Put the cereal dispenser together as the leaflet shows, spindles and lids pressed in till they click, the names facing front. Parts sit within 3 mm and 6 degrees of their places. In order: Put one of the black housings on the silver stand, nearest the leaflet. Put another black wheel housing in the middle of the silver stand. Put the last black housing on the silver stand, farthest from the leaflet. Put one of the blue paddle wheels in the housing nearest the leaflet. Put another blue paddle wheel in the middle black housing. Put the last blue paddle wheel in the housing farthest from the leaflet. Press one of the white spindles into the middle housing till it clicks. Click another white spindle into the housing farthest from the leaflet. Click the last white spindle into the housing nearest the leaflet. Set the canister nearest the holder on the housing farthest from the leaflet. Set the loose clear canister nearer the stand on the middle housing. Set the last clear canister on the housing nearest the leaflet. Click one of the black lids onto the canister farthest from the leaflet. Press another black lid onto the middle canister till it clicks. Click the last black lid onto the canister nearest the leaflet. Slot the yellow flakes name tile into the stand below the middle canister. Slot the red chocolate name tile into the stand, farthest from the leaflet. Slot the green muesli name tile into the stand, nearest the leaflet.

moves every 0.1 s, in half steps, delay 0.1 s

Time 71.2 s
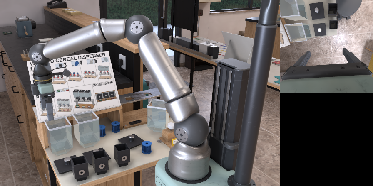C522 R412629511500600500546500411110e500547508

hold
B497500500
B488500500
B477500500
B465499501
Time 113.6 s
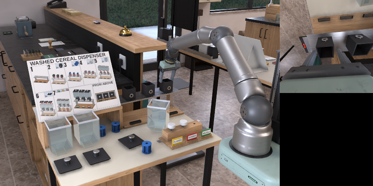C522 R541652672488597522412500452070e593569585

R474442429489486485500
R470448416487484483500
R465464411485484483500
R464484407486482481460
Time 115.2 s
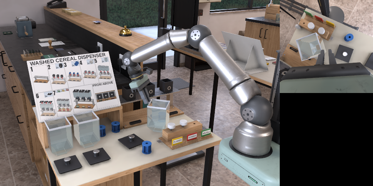C522 R510656594540591488453509412013e563567567

R471564425487486485500
R473574433489488485500
R476582440490488488500
R478584440490488488500
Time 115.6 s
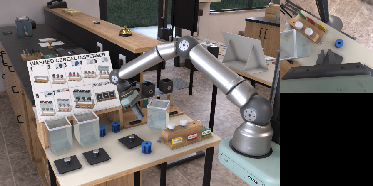C522 R504670577552584485464505407013e550578565

R478580447490490490500
R481570453492490490500e459568490
R488550467495492493500
R492534478496496497500
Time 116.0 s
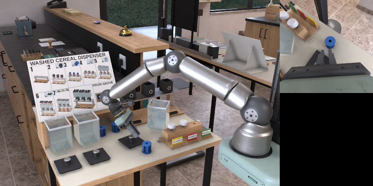C522 R499687565561578484473501404013e539594562

R496516491498498500500
R498504498
hold
hold
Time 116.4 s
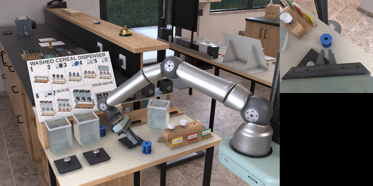C522 R498692562562577484475500403013e537598561

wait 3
R504506499
R511514496
R518522493
R522528492
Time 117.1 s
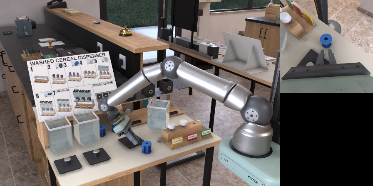C522 R499693562562577484475500403013e537598561

R522530492500498500500
R520526494
R513518497
R508510500
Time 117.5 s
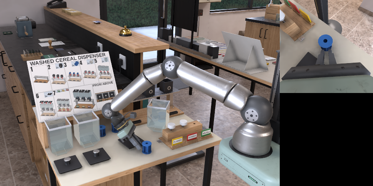C522 R503699560562577484476500403013e537598562

hold
hold
R500500498500500500487
hold
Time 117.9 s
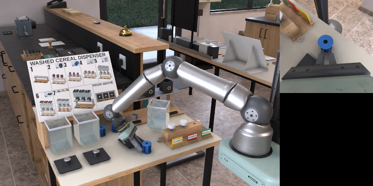C522 R505700560562577484476500403013e538598563

R500500500
hold
hold
hold
R500492500
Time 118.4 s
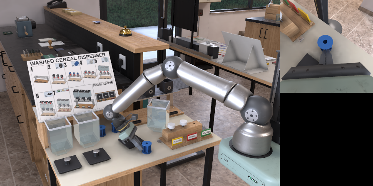C522 R505701560562577484476500403001e538598563

R500480502502500502500
R501462506505502505500
R502444513508506510500e527444506
R500426520511510515500e542424505
